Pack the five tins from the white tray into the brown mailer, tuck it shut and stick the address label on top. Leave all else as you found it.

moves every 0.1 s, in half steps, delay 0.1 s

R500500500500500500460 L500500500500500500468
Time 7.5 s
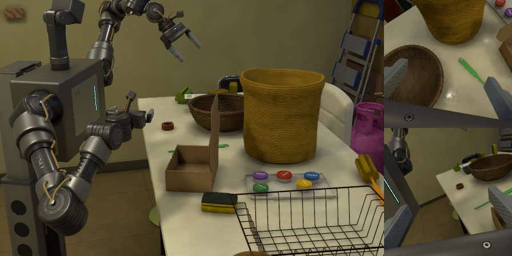C520 R444639661511507599599507489110e408671548 L493617770565573479442529424110e409579831

R511500492498504501460 L502494499494498499500
R529500478496510505460 L504486495486494498500
R551498461493518508500 L507476492479490499500
R570496447492526509474 L508468491473486498500
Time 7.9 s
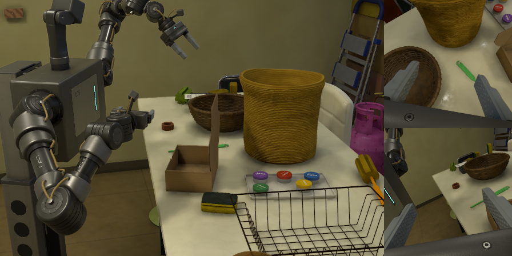C520 R448639658515509598598509484088e407669547 L493615769566571476445525420078e409580832

R580498437491532512500 L508466491470486497500
R581500431490534513500 L510464490468486497500
R573502427488534511500 L508468491470486497500
R566506425488534511500 L508474494478488497500
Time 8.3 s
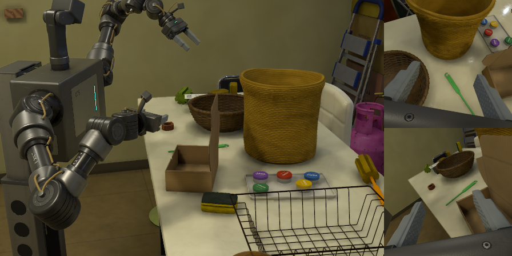C520 R464639645535518592592515463069e404663543 L495608767570564468454507412078e409583834

R556508422488534511500 L504484495486494498500
R548510418488534511500 L500492497
R540512417488534511500
R534514416487534510500
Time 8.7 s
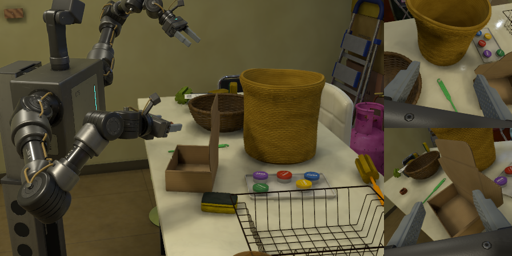C520 R475641629554528580579518441069e399656539 L496605767572561466457500410078e409585835

R528516414487534510500
R521518411487534510500
R512520410489534508500
R507520410488536507500
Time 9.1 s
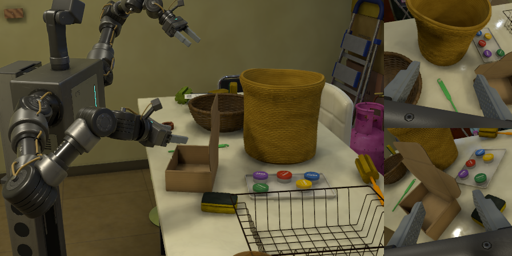C520 R481644611568539562561517423069e392650536 L496605767572561466457500410078e409585835

R501520409488536507500
R498520411488534507500
R494522412489534506500
R490522414488534504500
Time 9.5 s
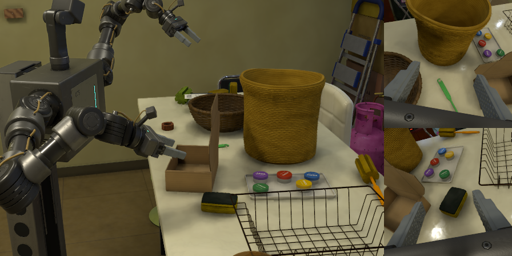C520 R481649592579546540539512409069e383645533 L496605767572561466457500410078e409585835

R486520415488536504500
R484518416490536503500
R485516421491536502500
R486514425491536502500
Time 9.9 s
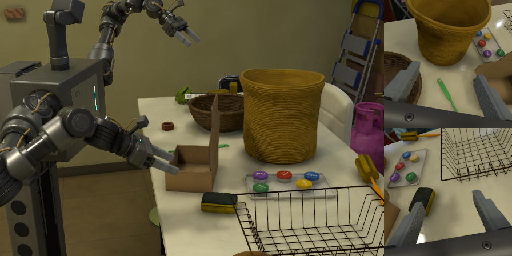C520 R478653574585550515514506401069e374641532 L496605767572561466457500410078e409585835

R486512435491532502500
R487510447494528502500
R492506466496518501500
R498502484
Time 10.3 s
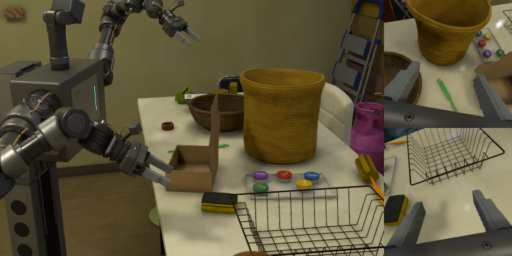C520 R476655562586551494493501400069e370639532 L496605767572561466457500410078e409585835

hold
hold
hold
B501500497
B504500489
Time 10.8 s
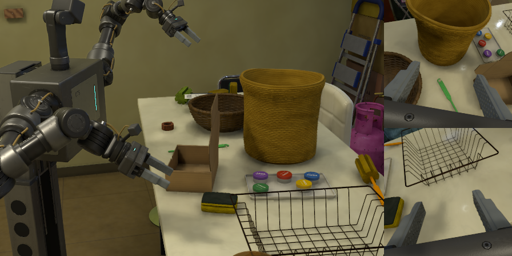C520 R476655561586551493491500400069e370639532 L496605767572561466457500410078e409585835

B508500478
R500502497 L505500496 B513500466
B517499456
R500502497 B521499446
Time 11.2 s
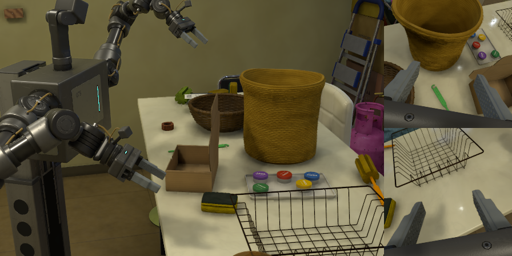C520 R469655552585551486484500401069e364639531 L505605756569560461451500413078e420585832

R500502497500502500500 L502500496 B523499439
R499500498 L500500497 B526498433
B528498427
R499500498 B530498424
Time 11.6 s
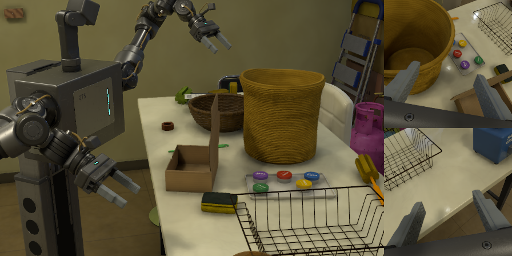C520 R450655532580551470465500406069e344639531 L524605726561561448435500424078e453585817

B531498421
L500500497 B531498419
R497500500 B531498419
B530498421
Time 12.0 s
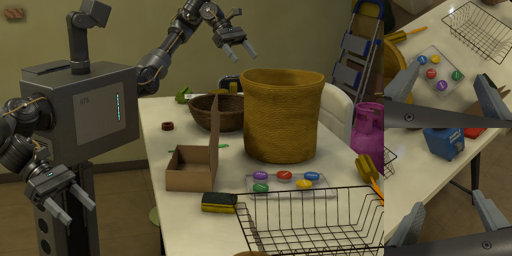C520 R419655511570551450442500419069e313638539 L541605678545561434417500444078e500585781

L497498500 B529498426
B527498430
B524498437
R500500500 B521499446
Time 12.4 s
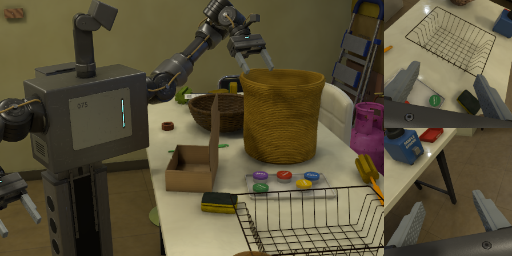C520 R394655501559551438428500431069e297638548 L545605643532561427408500460078e521584756

L498498504 B518499455
R501498502 L499498506 B514499464
L501500504 B510499474
R502498503 B505499487
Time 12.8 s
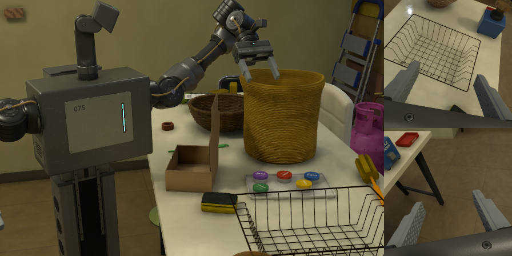C520 R376655497551551431420500441069e285638557 L543605619522561424404500472078e536585732

R504498502 L500500507498498501500 B502499497
R502498503500498500500 B501499506
B503499513
B504500522
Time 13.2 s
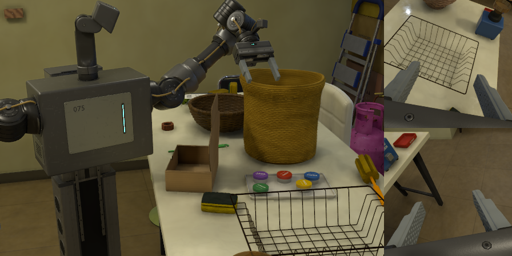C520 R376655497551551431420500440069e284639557 L544605618523560423404500471078e538585728

R503502498 B506500529
B508500537
R503498500 L501500502 B510500543
B510500550
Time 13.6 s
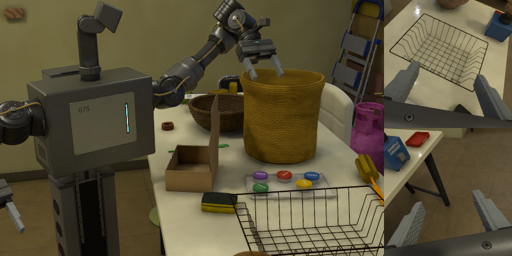C520 R393655492557551436426500433069e294639546 L549605628529560426407500463078e533585736

L501500502 B512500556
R503500500 B513500562
L501500502 B514500567
B515501573
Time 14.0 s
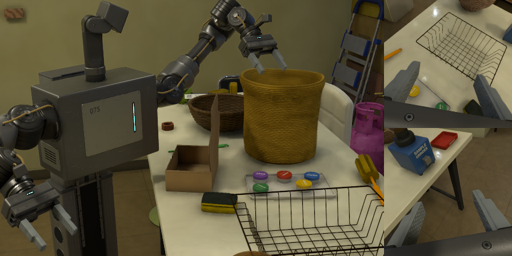C520 R430655488568551448440500420069e326639520 L557605652543560433416500446078e520585756

B517501577
B517501582
L501500502 B517501584
B518501586
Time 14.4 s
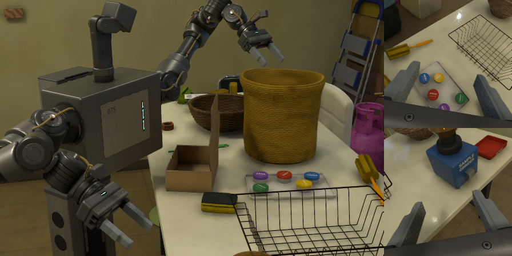C520 R468655492577551463457500410069e354639505 L560605677555560443428500430078e506586770

B519501588
R501500502 B519501590
B519501591
B519501589
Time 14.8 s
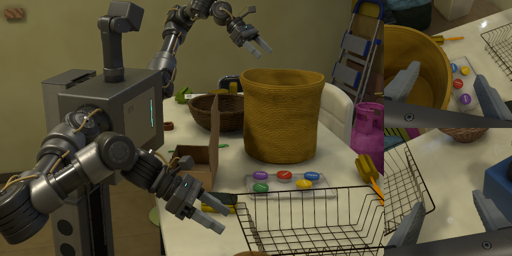C520 R514655507584551483480500402069e400639491 L556605709568560458448500415078e481586786

B519501588
L498500501 B518501587
B518501585
B517501581
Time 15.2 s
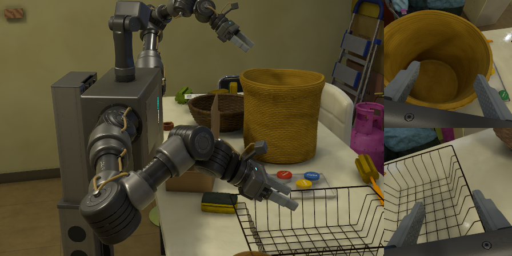C520 R554655533586551504505500400069e448639489 L545605739576560476470500404078e453586795

B516501577
B515501572
R496498498 B514501567
B513501561
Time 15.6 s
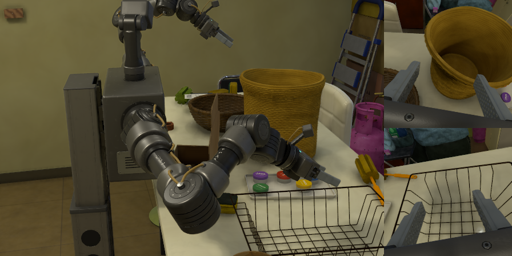C520 R583655562583551522526500404069e490639497 L530605762579560493491499400078e428586797

B512501555
L502500499 B511501548
L502500499 B509501540
R500500497 B507501532
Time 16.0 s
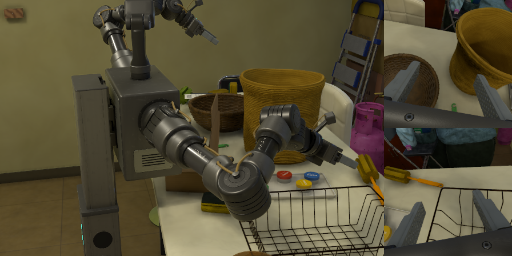C520 R599655587578551535541500409069e518639509 L516605777580560505507499400078e408586794

L499498498 B506501525
R498498497 B504500517
R498498497 L502500496 B502500510
B499500505
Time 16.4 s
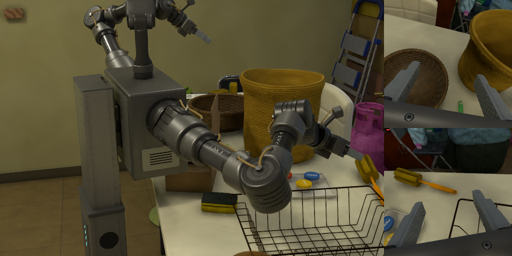C520 R605655598576551540547500412069e531639516 L510605782579560511514499401078e400585792

R499500498 L499498498 B491500508
L497498500 B479500517
B466500528
R490492500 L486496498 B455499538
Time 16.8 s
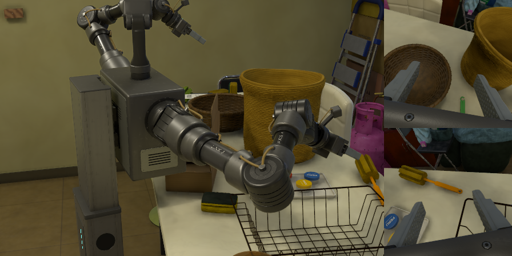C520 R601656604573552544551500414069e531639518 L497606783578561515519499402078e385585787

R490494500 L486496498 B446498547
B440498552
R500500500 B435497555
R502500499 L500498497 B434497557
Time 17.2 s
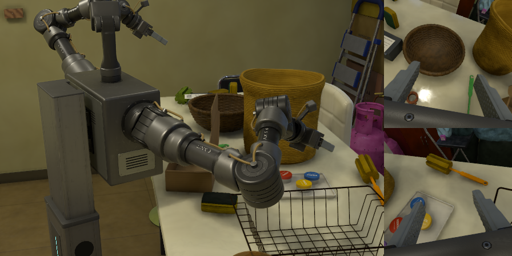C520 R585655616568551553562500421069e529639522 L459606780576560524531499405078e354585773

B436497556
B440497551
B446498547
B456498538
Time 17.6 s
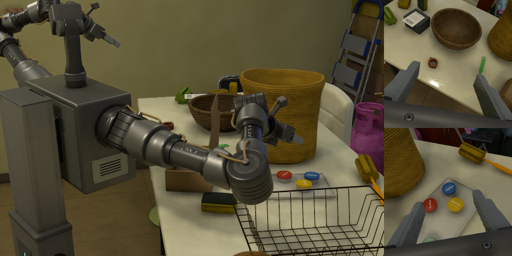C520 R564655629558551563574500433069e524639527 L413605770571560537546499411078e310585746

B466499529
R506504501 B479500518
R507504500 L511504504 B490500507
R506504501
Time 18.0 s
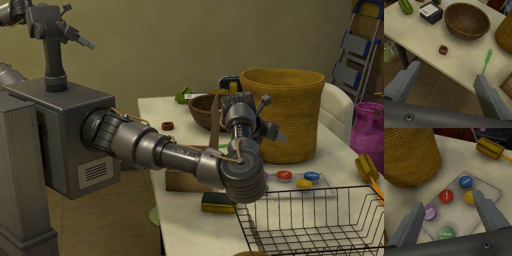C520 R554655632553551567578500438069e521639529 L392605762568560542553500415078e289586728

L508502504
hold
hold
hold
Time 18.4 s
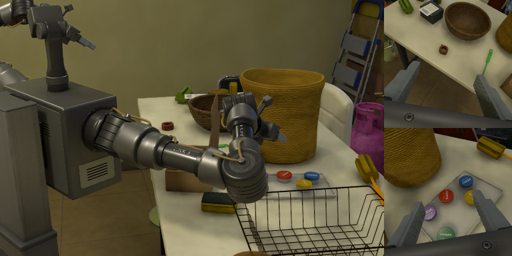C520 R554655633553551568579500438069e521639528 L393605762568560542553500415078e288585727

hold
hold
hold
hold
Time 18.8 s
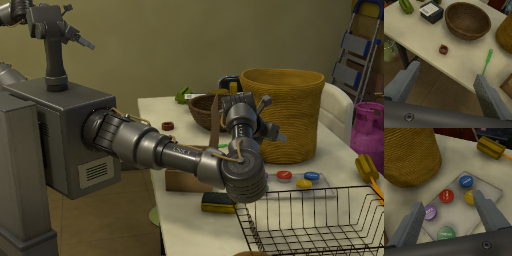C520 R554655633553551568579500438069e521639528 L393605762568560542553500415078e288585727

hold
R508502517502500506500
R518506537504500515500
R532512559505502524500
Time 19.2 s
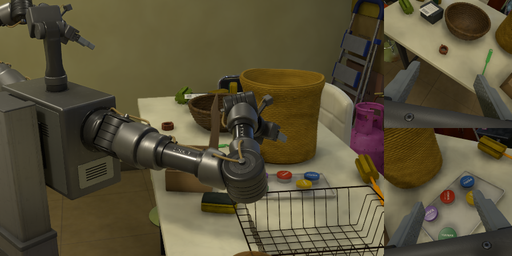C520 R556656636551553568579504438069e523641533 L393605762568560542553500415078e288585727

R541520574507504530500
R548532577504506532500e538522589
R552546569499508528500e530508580
R557560552490514520500e526498573
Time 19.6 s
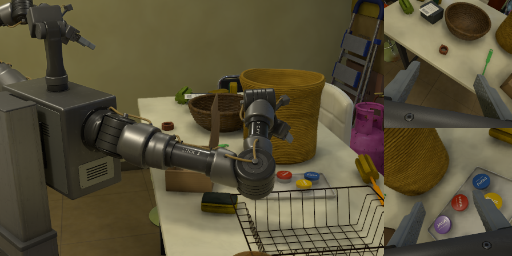C520 R564661649542560568574521436069e529646546 L393605762568560542553500415078e288585727

R561572537483518510500e521502567
R567578522478520501500
R568578514476522495500
R569576508477522490500
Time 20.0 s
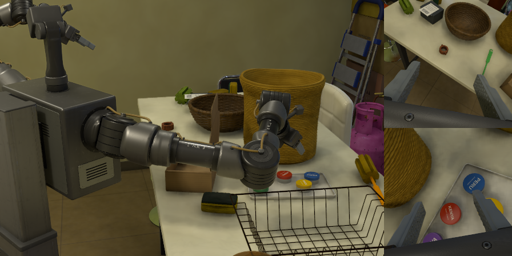C520 R578677657546571553563515424069e534647564 L393605762568560542553500415078e288585727

R566570508479520489500
R554556505482516489500
R538536501488512491500
R520518497494506495500
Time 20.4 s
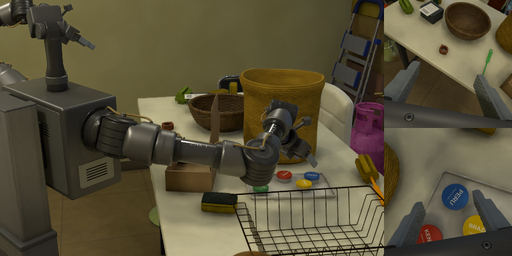C520 R589688659555573539556502417069e534650573 L393605762568560542553500415078e288585727

R506506498
hold
hold
hold
R504514502
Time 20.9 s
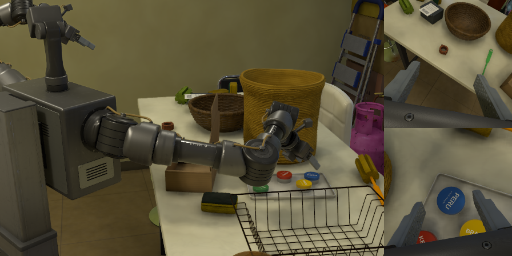C520 R590690659557573537554500416069e534651575 L393605762568560542553500415078e288585727

R508528504
R512542506
R513546508
R513542508
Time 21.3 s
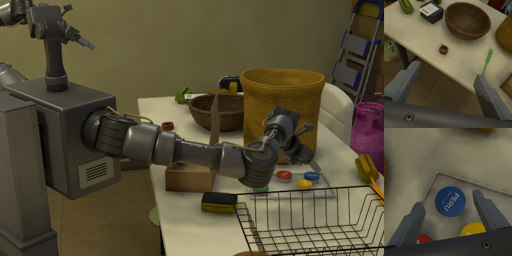C520 R592696660557573537554500416069e534654575 L393605762568560542553500415078e288585727

R509534506
R506528505
R505522504
hold
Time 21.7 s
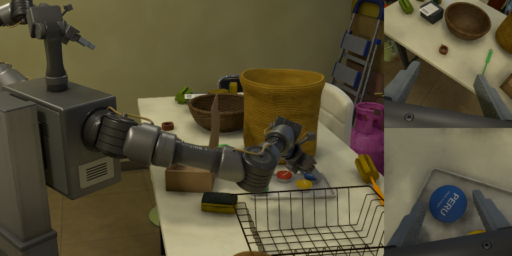C520 R594702661557573537554500416069e533657576 L393605762568560542553500415078e288585727

R500504500
R500500500
R500500500500500500475
hold
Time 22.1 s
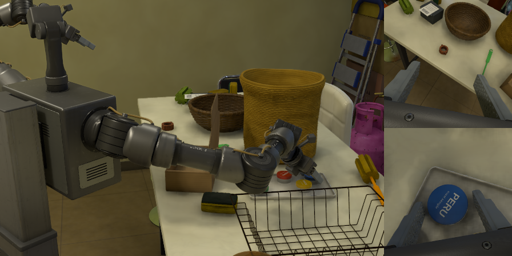C520 R594704661557573537554500416069e533657576 L393605762568560542553500415078e288585727

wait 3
R500500500500500500492
hold
hold
R500478500
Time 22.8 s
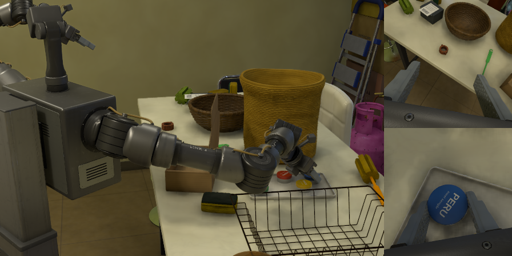C520 R594704661557573537554500416052e533657576 L393605762568560542553500415078e288585727

R497456500
R490436500500502500500
R478428501501504502500
R456422505501506504500
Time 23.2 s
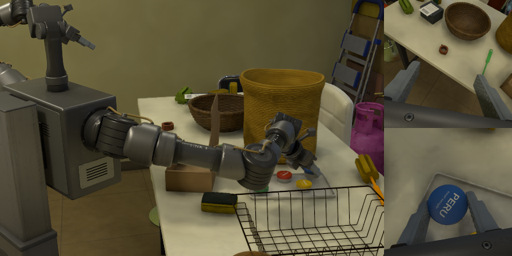C520 R593695661557573537554500416052e534652577 L393605762568560542553500415078e288585727

R437422510502506506500e510444517
R424424512502508509500e511422522
R418426512502510509500e510396520
R414426512503510510500e504372519
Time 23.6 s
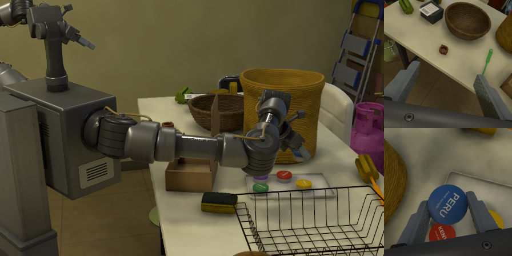C520 R582681663556574536550504414052e536643580 L393605762568560542553500415078e288585727

R414428510501510512500e495358516
R415428507501510512500e484356522
R414430510500510510500e473362528
R413430511500512510500e464370532
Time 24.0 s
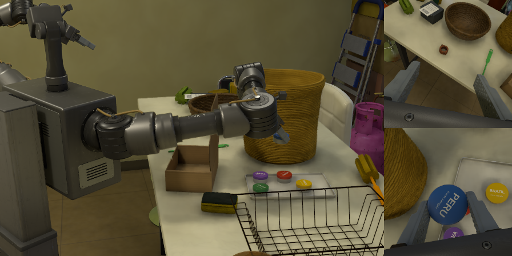C520 R565666665554577534544508410052e535616583 L393605762568560542553500415078e288585727

R414430512500512510500e457378535
R412430514500512510500e449384536
R412432514500512510500e438386534
R412432516500512510500e427384536
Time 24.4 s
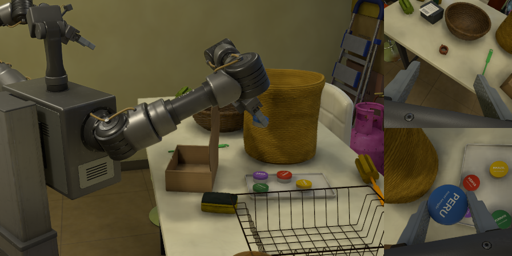C520 R547652667552580530536511407052e527592590 L393605762568560542553500415078e288585727

R412434516499512508500e417388533
R410434518499514508500e405392534
R410440520499516508500e397402536
R410444523497518510500e386410539
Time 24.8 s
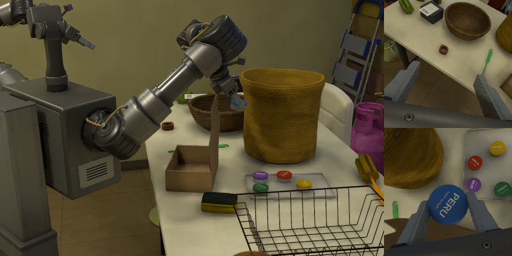C520 R529638671549583525526513404052e510568596 L393605762568560542553500415078e288585727

R408452524496518508500e388428545
R404474525494522502500e403454564
R407506526493526498500e408474580
R429548519491526494500e420492590
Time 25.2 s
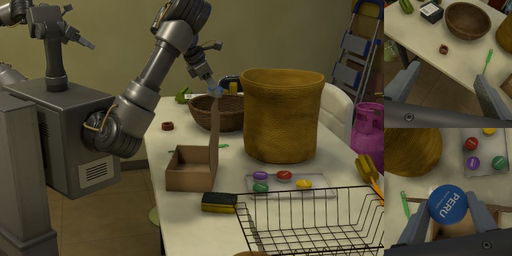C520 R507629676549586514509511401052e483552611 L393605762568560542553500415078e288585727

R457582510490524490500e449516591
R479602499492520489500e476536591
R494608492493516488500e491548587
R504606485495512486500e499554581
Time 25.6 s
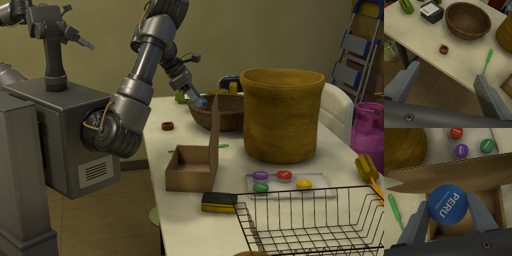C520 R499643678556583501495505400052e476556625 L393605763568560542553499415078e288585727

R507606482495510486500e500560580
R507602482495508486500e500566576
R508598484493506488500e497570572
R508578487496506491500
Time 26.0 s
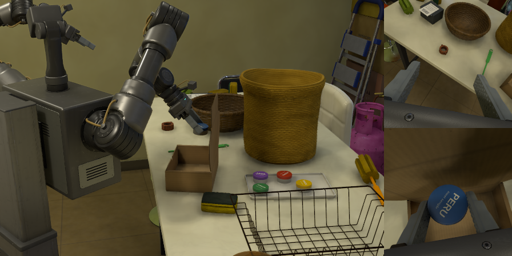C520 R500665675564577493487502401052e475568642 L393605762568560542553500415078e288585727

R506554491498504494500
R502526493499502496500
hold
hold
